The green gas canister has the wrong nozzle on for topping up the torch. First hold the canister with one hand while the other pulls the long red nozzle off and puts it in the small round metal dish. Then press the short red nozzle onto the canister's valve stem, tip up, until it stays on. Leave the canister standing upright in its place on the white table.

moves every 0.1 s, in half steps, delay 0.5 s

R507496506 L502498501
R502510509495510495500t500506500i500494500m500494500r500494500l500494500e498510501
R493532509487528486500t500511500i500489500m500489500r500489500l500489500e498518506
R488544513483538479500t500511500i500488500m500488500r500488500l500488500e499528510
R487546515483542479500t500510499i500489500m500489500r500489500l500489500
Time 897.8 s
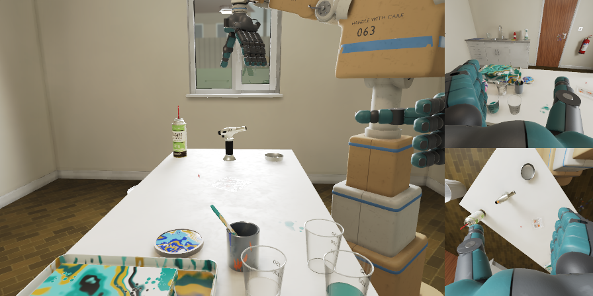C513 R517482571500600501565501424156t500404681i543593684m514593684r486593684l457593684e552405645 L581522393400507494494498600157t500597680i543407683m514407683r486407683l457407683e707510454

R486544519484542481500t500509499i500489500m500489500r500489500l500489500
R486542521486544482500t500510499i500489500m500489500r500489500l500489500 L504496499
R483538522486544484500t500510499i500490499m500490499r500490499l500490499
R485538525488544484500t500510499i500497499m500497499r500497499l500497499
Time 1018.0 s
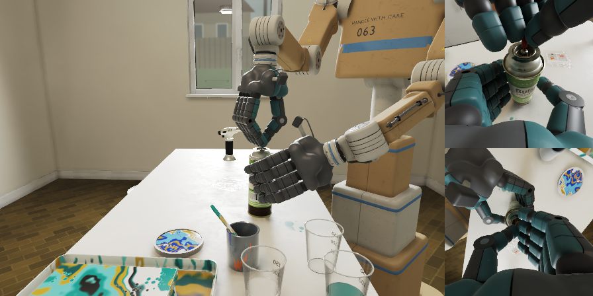C513 R524537449493600494404492474000t500488679i543509682m514509682r486509682l457509682e573485524 L529566445422547542548500588059t500552680i543468683m514467683r486468683l457468683e645501459

hold
Rt500501499i500500501m500500501r500500501l500500501
Rt500501500i500501500m500501500r500501500l500501500
Rt500499500i500502500m500502500r500502500l500502500
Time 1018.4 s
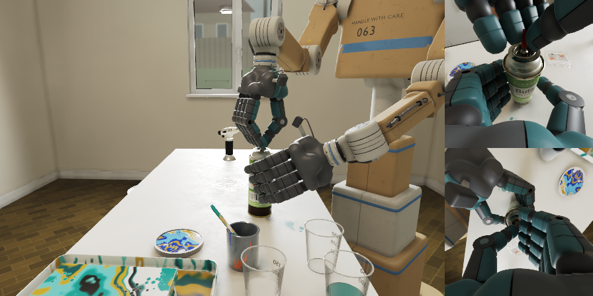C513 R524538449493600494404492474000t500486680i543510682m514510682r486510682l457510682e573485524 L529566445422547542548500588059t500552680i543468683m514467683r486468683l457468683e645501459

Rt500498500
Rt500497500i500502500m500503500r500502500l500502500
Ri500501500m500502500r500501500l500501500
hold
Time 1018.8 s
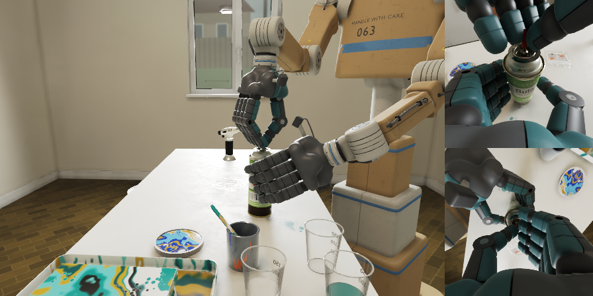C513 R525538449493600494404492474000t500486680i543509682m514509682r486509682l457509682e573485524 L529566445422547542548500588059t500552680i543468683m514467683r486468683l457468683e645501459

Rt500498500
Rm500499500
hold
R503496505
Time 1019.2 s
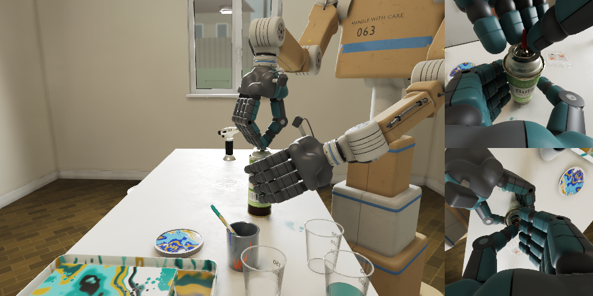C513 R525538449494600494404492473000t500485680i543511682m514511682r486511682l457511682e573485524 L529566445422547542548500588059t500552680i543468683m514467683r486468683l457468683e645501459

R502496507
Ri500502501m500502501r500502501l500502501
Rt500499500
R501496502
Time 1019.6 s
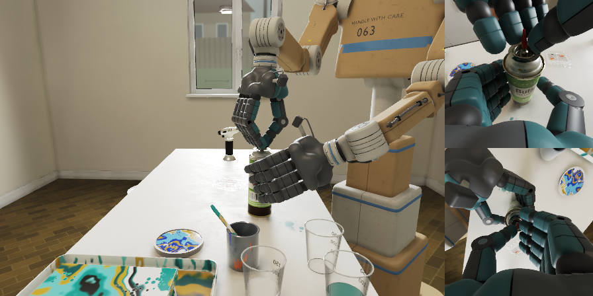C513 R525538449493600494404492474003t500483680i543512682m514512682r486512682l457512682e573485524 L529566445422547542548500588059t500552680i543468683m514467683r486468683l457468683e645501459

hold
R501490502i500502500m500502500r500502500l500502500
R501482502i500502501m500502501r500502501l500502501
R501470502
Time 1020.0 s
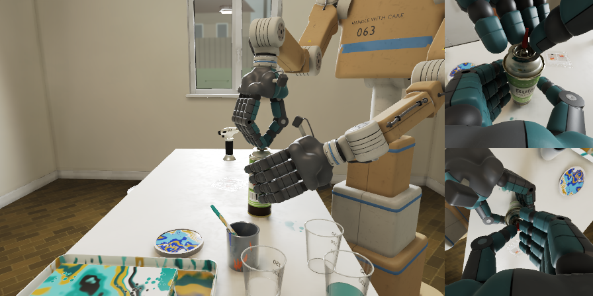C513 R525538450493600494404492473003t500483680i543512682m514512682r486512682l457512682e573485524 L529566445422547542548500588059t500552680i543468683m514467683r486468683l457468683e645501459

R501462502
R501464504498494501500
R501476504497486503500
R502488507494478507500 L505492505
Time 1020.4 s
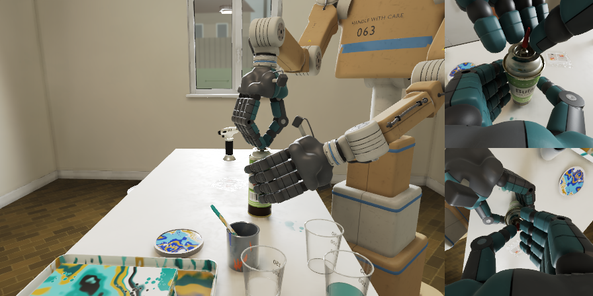C513 R524537450493600494404492473006t500482680i543514683m514514683r486514683l457514683e573485524 L529566445422547542548500588059t500552680i543468683m514467683r486468683l457468683e645501459

R502492507491470510500
R502496509489466511500
R500498508489462511500
R500498508489462511500
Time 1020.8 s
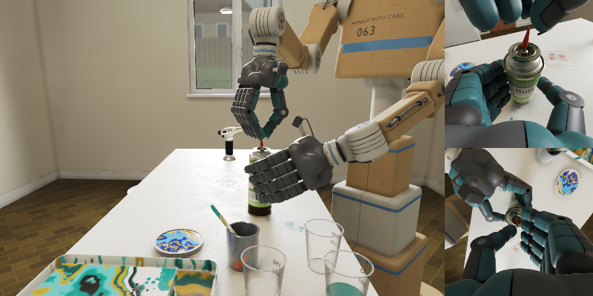C513 R524531449493599493404491472008t500482680i543515684m514515684r486515684l457515684e572484524 L529566445422547542548500588059t500552680i543468683m514467683r486468683l457468683e645501459

R500498508489462511500 L503494503
R500498508490462512500
R498498508488462513500 L503494503
R500496508489462511500
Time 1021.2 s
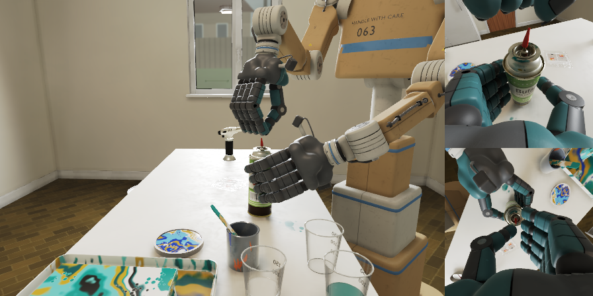C513 R524529450489598485413483454008t500482680i543515684m514515684r486515684l457515684e575490527 L529565445422547542548500588059t500552680i543468683m514467683r486468683l457468683e645501460

R499498510489462511500 L505494505
R498498508489462511500
R498498508489460511500
R498496506489462511500 L503494503
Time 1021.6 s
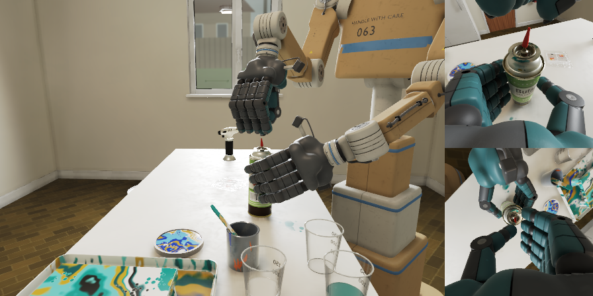C513 R524530451486595473432471432008t500482680i543515684m514515684r486515684l457515684e578496533 L529566445422547542548500588059t500552680i543468683m514467683r486468683l457468683e645501459

R498498506489466511500
R500502506492474508500
R501512504495484505500
R501514502497492503500
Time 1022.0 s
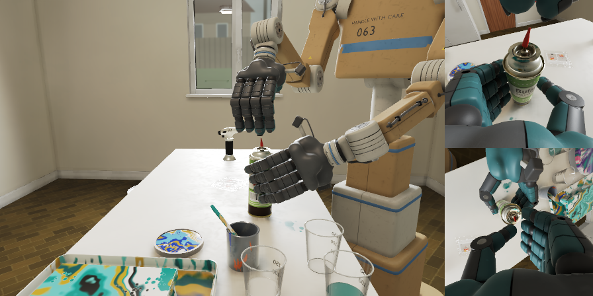C513 R523530452487591461457460419008t500482680i543515684m514515684r486515684l457515684e579501539 L529566445422547542548500588059t500552680i543468683m514467683r486468683l457468683e645501459

hold
hold
hold
hold
